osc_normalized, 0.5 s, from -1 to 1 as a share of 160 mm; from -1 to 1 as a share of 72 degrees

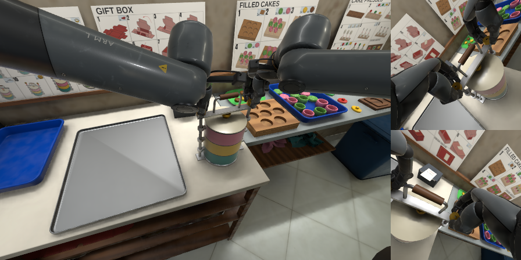R 545 -235 223, -1 0 -100, 100 0 -1, 19, tips 17 29 123, 25 63 124, 6 65 124, -13 41 58. L 514 -76 223, 0 2 -100, -97 26 0, 19, tips 17 -29 123, 25 -63 125, 6 -65 125, -13 -41 58. Base. Head -7 43. Camera 132 -10 511, 72 -9 -69, -12 -99 0

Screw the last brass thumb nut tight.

[0.006, -0.002, 0.000, -0.006, -0.003, -0.578, 0.93, -0.001, -0.017, 0.007, 0.000, 0.011, 0.002, 0.000, 0.013, 0.002, -0.001, 0.006, -0.006, -0.004, 0.005, 0.006, -0.001, -0.003, -0.262, 0.92, -0.006, -0.001, 0.000, 0.000, 0.000, 0.005, 0.000, 0.000, 0.000, -0.001, -0.006, -0.006, 0.000, 0.000, 0.000, 0.000, 0.000]
